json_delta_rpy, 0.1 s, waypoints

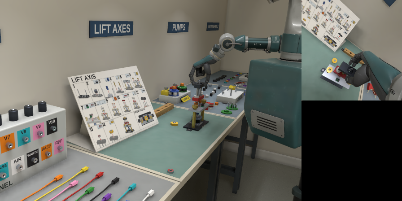R 572 -172 209, -5 4 -100, 90 44 -3, 39, tips 15 20 125, 24 73 126, 6 74 126, -10 41 63, -21 39 57. Base. Camera -406 837 504, 77 -57 -27, -58 -81 5

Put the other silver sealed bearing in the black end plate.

{"arm": {"position": {"x": -0.3, "y": 0.3, "z": 0.9}, "grip": 0.40, "thumb": {"thumb_x": -0.2, "thumb_y": 0.2, "thumb_z": 0.0}, "index": {"index_x": -0.1, "index_y": -0.6, "index_z": -0.1}, "middle": {"middle_x": 0.0, "middle_y": 0.4, "middle_z": 0.0}, "ring": {"ring_x": -0.1, "ring_y": -0.4, "ring_z": 2.5}, "little": {"little_x": 0.2, "little_y": -0.4, "little_z": 3.1}}, "base": {"forward": 0.8, "left": -0.4, "turn_left": 0.0}}
